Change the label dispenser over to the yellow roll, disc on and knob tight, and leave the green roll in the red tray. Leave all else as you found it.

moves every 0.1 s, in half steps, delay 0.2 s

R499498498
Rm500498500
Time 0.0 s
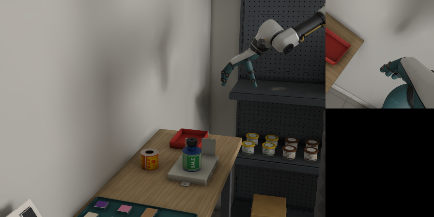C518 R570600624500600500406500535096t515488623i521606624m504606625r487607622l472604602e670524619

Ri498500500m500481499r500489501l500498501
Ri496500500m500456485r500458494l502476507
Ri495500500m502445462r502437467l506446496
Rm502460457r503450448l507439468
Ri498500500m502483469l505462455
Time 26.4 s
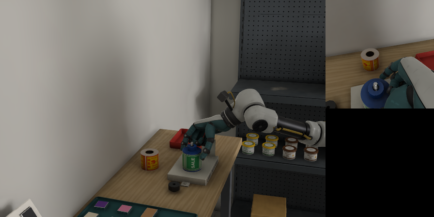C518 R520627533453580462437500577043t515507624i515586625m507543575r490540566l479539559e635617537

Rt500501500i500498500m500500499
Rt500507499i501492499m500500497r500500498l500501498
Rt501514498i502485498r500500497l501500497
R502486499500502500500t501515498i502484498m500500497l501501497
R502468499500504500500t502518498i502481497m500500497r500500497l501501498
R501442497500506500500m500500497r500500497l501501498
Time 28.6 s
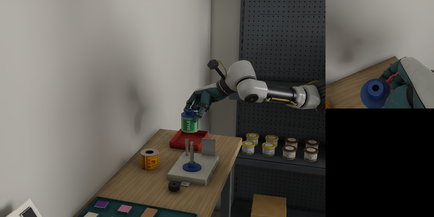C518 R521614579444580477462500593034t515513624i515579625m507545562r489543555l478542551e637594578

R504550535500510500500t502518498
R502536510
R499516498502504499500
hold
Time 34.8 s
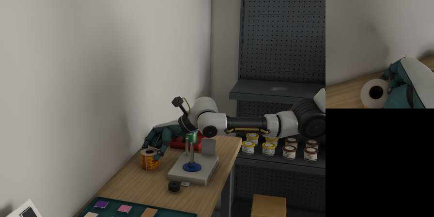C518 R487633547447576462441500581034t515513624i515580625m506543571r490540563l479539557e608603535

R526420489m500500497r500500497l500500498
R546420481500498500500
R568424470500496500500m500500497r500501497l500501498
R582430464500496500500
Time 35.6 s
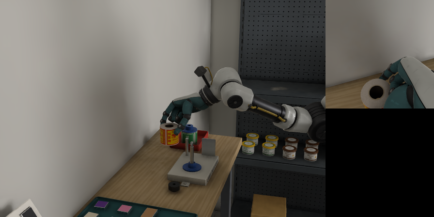C518 R508608539449576460439500579034t515513624i515580625m506543564r490541557l478541552e620609541

R558482474
R534508484m500501500r500501499
R516520491499498498500
R506514498
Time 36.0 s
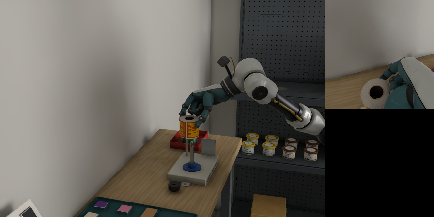C518 R519604533449576459437500578034t515513624i515580625m506545563r490542556l478542551e626613541

R502502499500498500500
hold
hold
R503514497
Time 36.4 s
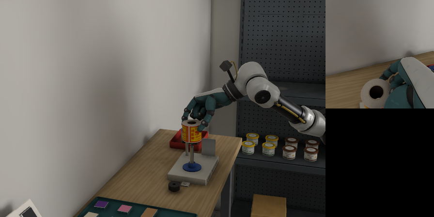C518 R520606533450576459437500577035t515513624i515580625m506545563r490542556l478542551e628613541

R501534497
R502560499
R502568499
R504570498
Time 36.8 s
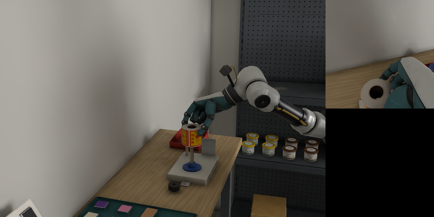C518 R520612533450576459437500577035t515513624i515580625m506545563r490542556l478542551e631614541

R503558497
R501542497
R501530497
R502524499
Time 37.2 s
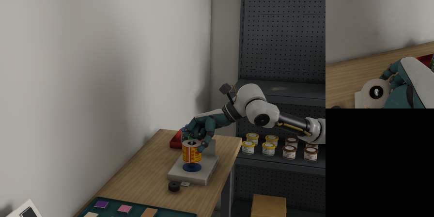C518 R520624533450576459437500577035t515513624i515580625m506545563r490542556l478542551e636616539

R502520499
R502512499
hold
hold
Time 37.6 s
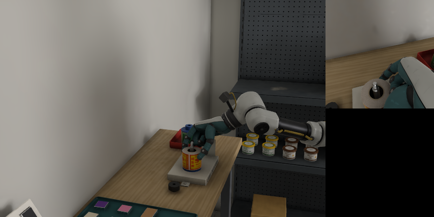C518 R520629533450576459437500577035t515513624i515580625m506545563r490542556l478542551e637617539

hold
hold
R499498498
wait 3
R501498497500504500500t500509499i500491499
R501498497500506500500t500499500i500499500
R501498497500508500500t500498500i500502500
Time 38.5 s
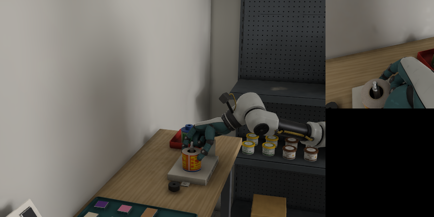C518 R520629533449576459437500578035t515512624i515580625m506545563r490542556l478542551e637617538

R501496497500510500500t500496500i500504500
R504480500i500504500
R510462504500506500500
R515442515500506500500m500499505r500500503l500499502
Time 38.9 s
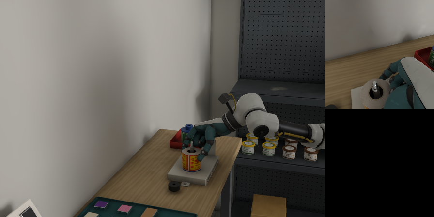C518 R520628533447576462442500581041t515508624i515584625m506545563r490542556l478542551e637617536

R517436530502510499500m500500506r500499504l501497503
R514446559502512499500m500500506r500500505l501498505
R512468586502514499500t500501500m500500506r500500504l500499503
R512486608501514497500m500499505r500500504l500500502
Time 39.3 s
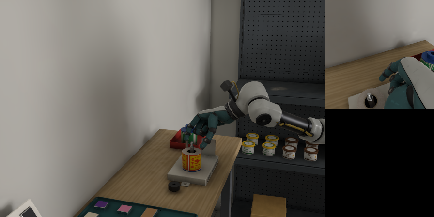C518 R523617542445576466447500585042t515507624i515585625m506545569r490542561l479539556e635615542

R513490614499514498500r500500502l500500502
R512490616500514500500r500500502
R512492616502516499500m500500501l501500502
R512492616502516499500
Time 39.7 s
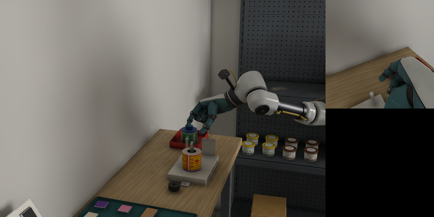C518 R525616564443577471455500590041t515508624i515585625m506544574r490542564l478539558e639604567

R511492615502516499500r500499501l501500502
R510496606502514499500l500500501
R508504592501514497500r500499501
R506516562501512497500
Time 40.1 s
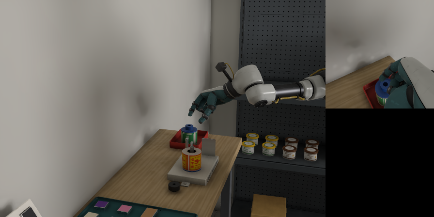C518 R527615586441577477464500593041t515508624i515585625m506544574r490541565l479539560e644585588

R502524532500510500500
R501522508
hold
hold
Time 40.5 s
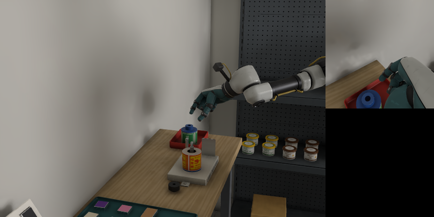C518 R527619593440577480470501595041t515508624i515585625m506544574r490541566l479539560e644582589

hold
R494508496t500510500i500490500
R486518493t500505500i500495500
R478528490
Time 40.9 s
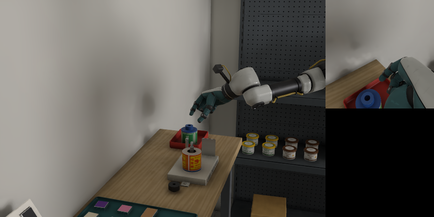C518 R527621593440577481470500595034t515513624i515580626m506544574r490541566l479539560e644584588

R478528488t500503500i500496500
R480526489t500503500
R485518491t500503500
R491510495i500497500
